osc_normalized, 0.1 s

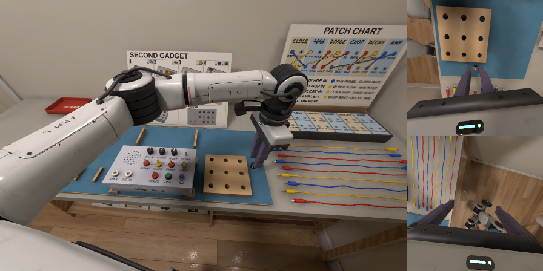R 300 -386 254, 0 0 -100, -94 -33 0, 128. L 486 -45 54, 0 0 -100, 91 43 0, 26. Base. Camera 148 24 459, 68 21 -70, 30 -95 0

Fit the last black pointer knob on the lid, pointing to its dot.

[0.000, 0.000, 0.000, 0.000, 0.000, 0.000, -1.00, 0.006, 0.002, -0.064, 0.000, 0.000, 0.000, 0.60, 0.000, 0.000, 0.000]
